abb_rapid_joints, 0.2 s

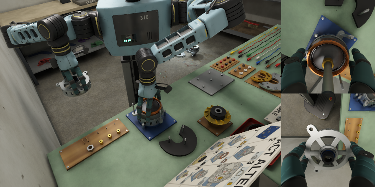R joints 88 84 -68 139 -75 103 -153, 313 -279 200, 0 0 -100, 87 49 0, 101, tips 19 -58 132, 19 59 132, -19 59 132, -19 -59 132. L joints 108 15 -113 107 -78 68 55, 385 2 79, 0 0 -100, 86 -51 0, 112, tips 19 66 131, 19 -66 131, -19 -65 132, -19 66 131. Torso joints 699. Base. Camera 917 -51 611, -76 3 -65, 11 99 -9
T_ROB_R: MoveAbsJ [88.1,84.5,-68.1,138.9,-74.8,103.1,-153.4], vmax, fine, tool0;
T_ROB_R: g_MoveTo 101.4;
T_ROB_R: Set_thumb [18.9,-58.4,131.9];
T_ROB_R: Set_index [18.6,59.2,131.9];
T_ROB_R: Set_middle [-18.6,59.2,131.7];
T_ROB_R: Set_ring [-18.6,-58.7,131.9];
T_ROB_L: MoveAbsJ [107.8,15.5,-113.5,106.7,-78.1,67.8,55.1], vmax, fine, tool0;
T_ROB_L: g_MoveTo 111.7;
T_ROB_L: Set_thumb [18.8,66.3,131.0];
T_ROB_L: Set_index [18.6,-65.6,131.1];
T_ROB_L: Set_middle [-18.6,-65.3,131.6];
T_ROB_L: Set_ring [-18.6,65.8,131.3];
Set_torso [698.7];
Set_base [0.0,0.0,0.0];

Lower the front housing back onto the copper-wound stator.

T_ROB_R: MoveAbsJ [88.2,84.5,-68.0,138.9,-74.6,103.2,-153.3], vmax, fine, tool0;
T_ROB_R: g_MoveTo 86.4;
T_ROB_R: Set_thumb [18.3,-27.4,133.9];
T_ROB_R: Set_index [20.6,11.2,130.9];
T_ROB_R: Set_middle [-16.6,12.2,130.7];
T_ROB_R: Set_ring [-16.6,-14.7,131.9];
T_ROB_L: MoveAbsJ [109.9,16.5,-111.3,107.3,-75.6,70.1,54.4], vmax, fine, tool0;
T_ROB_L: Set_index [18.6,-65.7,131.0];
T_ROB_L: Set_middle [-18.6,-65.5,131.4];
T_ROB_L: Set_ring [-18.6,65.9,131.9];
Set_base [0.1,-0.2,0.0];
